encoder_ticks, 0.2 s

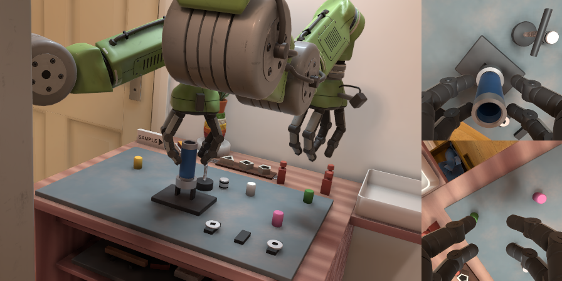R joints 3 10 51 48 55 -141 -101, 577 -223 148, 0 0 -100, -89 45 0, 33, tips 18 -25 147, 18 25 147, -18 25 147, -18 -25 147. L joints -28 -7 54 64 56 -143 -147, 460 -3 116, 0 0 -100, 62 -78 0, 39, tips 19 28 147, 18 -27 147, -18 -27 147, -18 26 146. Torso joints 814. Base. Camera -316 -377 429, 87 37 -31, 42 -90 10
2081,2162,2628,2599,2671,446,893,33,18,-25,147,18,25,147,-18,25,147,-18,-25,147,1730,1967,2663,2774,2686,423,370,39,19,28,147,18,-27,147,-18,-27,147,-18,26,146,814,0,0,2048

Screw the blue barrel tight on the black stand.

2081,2160,2629,2601,2671,446,893,33,18,-24,146,18,25,147,-18,25,147,-18,-24,147,1729,1962,2677,2766,2690,417,404,41,18,29,146,18,-29,146,-18,-29,147,-18,28,146,814,0,0,2048
